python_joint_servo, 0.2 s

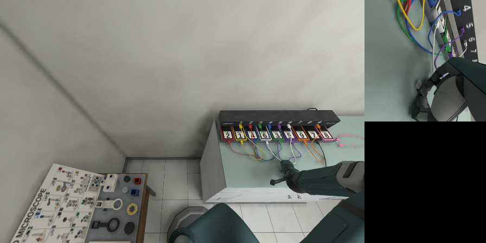R joints -15 48 120 -32 -40, 575 123 -1, 33 -32 -89, 70 71 0, 6, tips 18 31 106, 18 60 107, 7 44 64. Torso joints 863. Base. Head 60 55. Camera -24 235 784, 29 50 -82, 87 -50 0
arm.servo_j([-0.254, 0.830, 2.088, -0.558, -0.701])
arm.gripper.move(0.006)
arm.move_thumb(0.018, 0.031, 0.106)
arm.move_index(0.018, 0.060, 0.107)
arm.move_middle(0.007, 0.044, 0.064)
torso.move(0.863)
base.move(0.000, 0.000, 0.000)
head.move(1.046, 0.959)

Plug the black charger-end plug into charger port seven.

arm.servo_j([-0.241, 0.827, 2.058, -0.468, -0.528])
arm.gripper.move(0.008)
arm.move_thumb(0.019, 0.029, 0.106)
arm.move_index(0.018, 0.061, 0.108)
